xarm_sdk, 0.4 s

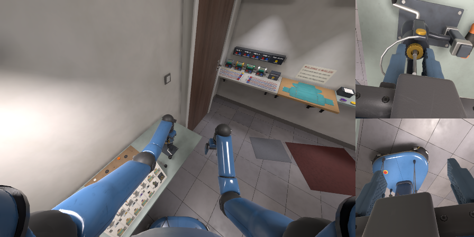R 508 -224 233, 0 0 -100, 0 -100 0, 94. L 639 75 167, 0 0 -100, 59 81 0, 28. Base. Camera 111 2 962, 69 2 -72, 2 -100 0
right.set_servo_cartesian([507.6, -224.3, 233.2, -180.0, 0.0, 0.0])
right.set_gripper_position(850)
left.set_servo_cartesian([639.0, 75.1, 166.6, 179.9, 0.1, 144.2])
left.set_gripper_position(256)
base.move(0.0, 0.0, 0.0)

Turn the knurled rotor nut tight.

left.set_servo_cartesian([639.8, 75.1, 155.8, 180.0, -0.1, 154.0])
